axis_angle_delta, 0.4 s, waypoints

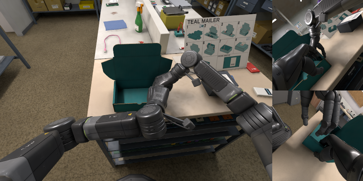R 492 -126 23, 0 0 -100, -17 99 0, 5, tips 16 39 124, 21 60 126, 4 58 124, -12 59 121, -27 56 109. L 415 -108 85, 41 -12 -91, -87 26 -42, 46, tips 15 -15 124, 21 -75 125, 4 -78 125, -12 -79 122, -27 -81 109. Base. Head 0 48. Camera 78 -1 542, 66 0 -76, 0 -100 0

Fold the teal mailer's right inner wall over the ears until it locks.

right position: 0.0 0.0 -0.1; gripper: 1.0; thumb: 0.0 -0.3 0.0; index: 0.0 0.3 0.0; middle: 0.0 0.2 0.0; ring: 0.0 0.3 0.0; little: 0.0 0.3 0.0
left position: 0.0 0.0 0.0; rotation: 0.00 -0.96 0.27 0.1; gripper: 4.7; thumb: 0.0 0.0 0.0; index: 0.0 -0.3 0.0; middle: 0.0 -0.1 0.0; ring: 0.0 0.0 0.0; little: 0.0 0.0 0.0
base: 0.0 0.0 0.0
